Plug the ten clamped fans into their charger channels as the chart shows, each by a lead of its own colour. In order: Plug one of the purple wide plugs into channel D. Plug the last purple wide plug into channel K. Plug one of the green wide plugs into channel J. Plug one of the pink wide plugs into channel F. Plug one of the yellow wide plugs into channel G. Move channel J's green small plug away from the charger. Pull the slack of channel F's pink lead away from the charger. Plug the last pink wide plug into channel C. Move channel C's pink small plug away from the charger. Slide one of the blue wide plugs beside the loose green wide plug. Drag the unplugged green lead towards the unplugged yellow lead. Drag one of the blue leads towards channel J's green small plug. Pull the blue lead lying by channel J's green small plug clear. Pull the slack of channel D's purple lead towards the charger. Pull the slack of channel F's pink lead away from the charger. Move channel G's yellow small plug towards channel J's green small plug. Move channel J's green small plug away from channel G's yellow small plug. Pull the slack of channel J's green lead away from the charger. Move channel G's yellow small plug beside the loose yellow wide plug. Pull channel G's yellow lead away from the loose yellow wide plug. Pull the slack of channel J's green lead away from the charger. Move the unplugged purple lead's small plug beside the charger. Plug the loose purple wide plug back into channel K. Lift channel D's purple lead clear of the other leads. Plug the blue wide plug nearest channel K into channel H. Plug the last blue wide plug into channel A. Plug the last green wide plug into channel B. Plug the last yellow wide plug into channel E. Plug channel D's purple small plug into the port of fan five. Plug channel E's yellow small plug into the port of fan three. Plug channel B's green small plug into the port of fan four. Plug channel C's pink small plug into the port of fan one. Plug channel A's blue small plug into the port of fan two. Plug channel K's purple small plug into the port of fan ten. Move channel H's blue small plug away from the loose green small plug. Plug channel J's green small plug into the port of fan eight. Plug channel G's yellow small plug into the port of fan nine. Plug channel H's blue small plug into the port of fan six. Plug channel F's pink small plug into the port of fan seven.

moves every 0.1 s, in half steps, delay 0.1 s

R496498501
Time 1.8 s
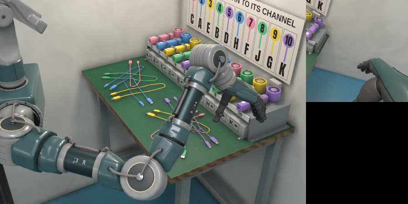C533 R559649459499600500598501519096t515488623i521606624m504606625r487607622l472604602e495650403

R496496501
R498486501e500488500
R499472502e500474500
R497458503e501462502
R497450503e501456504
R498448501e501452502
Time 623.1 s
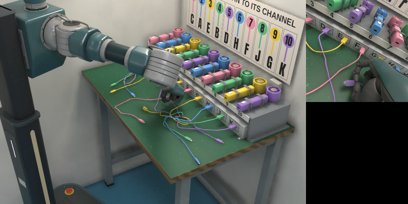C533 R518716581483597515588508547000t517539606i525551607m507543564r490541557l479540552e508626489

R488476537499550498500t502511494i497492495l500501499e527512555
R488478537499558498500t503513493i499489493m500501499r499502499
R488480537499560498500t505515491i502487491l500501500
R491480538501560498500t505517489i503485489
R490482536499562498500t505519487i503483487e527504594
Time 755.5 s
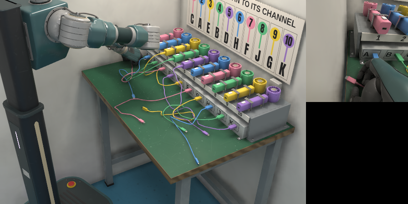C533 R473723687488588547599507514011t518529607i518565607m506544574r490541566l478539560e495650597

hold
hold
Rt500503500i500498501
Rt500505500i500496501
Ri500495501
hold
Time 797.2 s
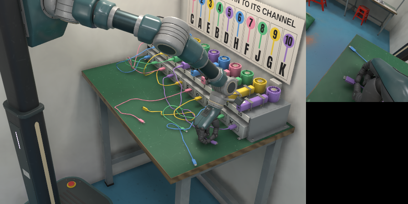C533 R554720517518597486414509450000t516539606i520552608m507544567r490542560l479541554e514614517

R513494475500494500500t503509495i502492495l500500498e503504510
R513494475
R514494477499496498500t502511494i500491494m500500498r500501498l500501498
R514496477499494498500
R512496478500494500500
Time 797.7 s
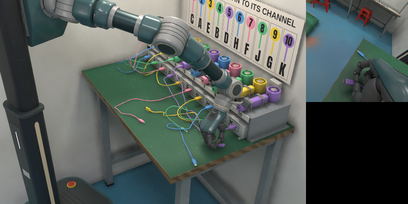C533 R559719511518597487416509446000t517539607i523552608m507545565r490542557l478541552e514614518

R506496486
hold
hold
hold
hold
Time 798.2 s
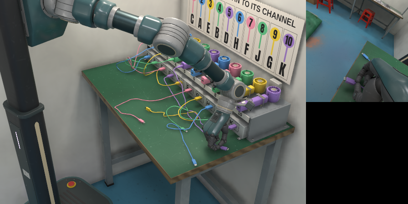C533 R561719508519597487417508444000t515540607i519552608m507545563r490543556l478542551e514615518

hold
R495496497
hold
hold
hold
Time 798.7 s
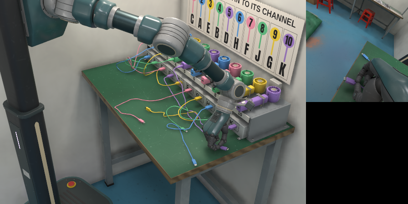C533 R561719507519597487417508444000t515540607i519552608m507545563r490543556l478542551e514614518

R503496491498498501500
R509492483499494502500
R511478482497484505500
R508464491494472506500
R501450504490458509500
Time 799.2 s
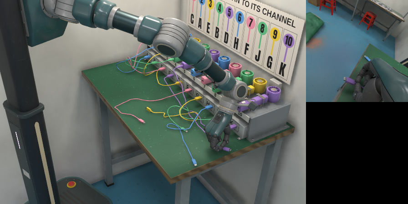C533 R563717505517598487420506440000t515540607i519552608m507545563r490543556l478542551e514614518

R496442514489448512500e492468467
R490442522489444512500t504512493i502490493m500501499r499501499e488470462
R490444528489442512500t504514492i502488492e491472469
R490448536486440510500t505516490i503486490
R489452541486438510500t505518489i503484489
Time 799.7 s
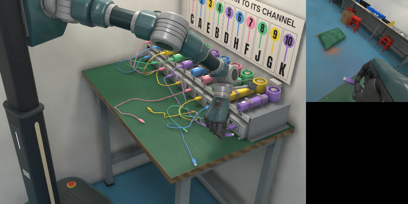C533 R562704508514598485454493411000t515540607i520552608m507545563r490543556l478542551e512606509

R487458541486438508500t505519487i503483487
R489464541486438508500t505521485i504481485
R489476541484436509500t506521485
R493486538484440509500
R495494526491462505500
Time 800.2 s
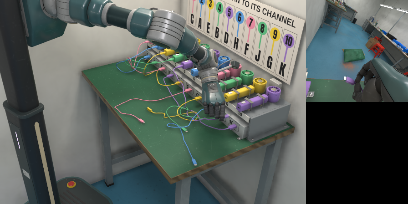C533 R560694519515597481509479403000t515540607i519552608m507546562r490543556l478542551e509602503

R497496511496486501500t505520486i504482486
Rt504516490i503486490m500500499l500501499
Rt504511494i502490494r500501499
R498500501500498500500r500500499
R511498503498492509500
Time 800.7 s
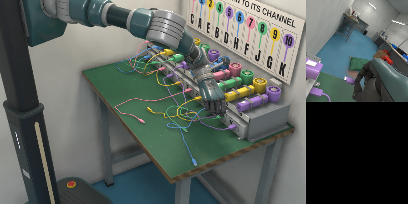C533 R560694522516596479526475407000t515540607i519552608m507546562r490544556l478543550e509602503

R524498510496486516500m500500501l501499500
R533498513496482520500
R531500514495482518500
R527498513495488512500
R520498511497494505500
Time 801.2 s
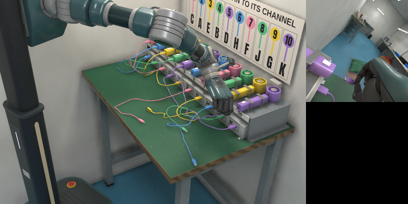C533 R566694524506597477539477411000t515540607i519552609m507545562r490543555l478542550e511602507

R511496507
hold
hold
hold
R502498501496498495500
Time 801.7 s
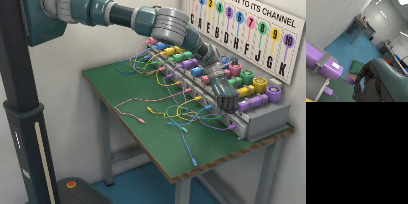C533 R569694526504597476542477412000t515540607i519552609m507545562r490543555l478542550e512603510

R506498506493498490500
R509498508
R506498506
R505498503
R505498503
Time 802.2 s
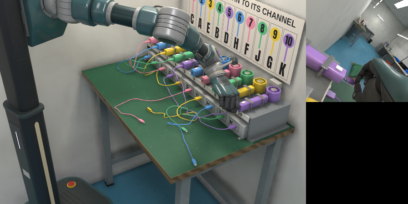C533 R572694527509596473542472414000t515540607i519552609m507545562r490543555l478542550e513603512

R505498503
R504498505
Rt504512493i502489493r500500501l500500501
Rt504514491i503487491
Rt504516489i503485489
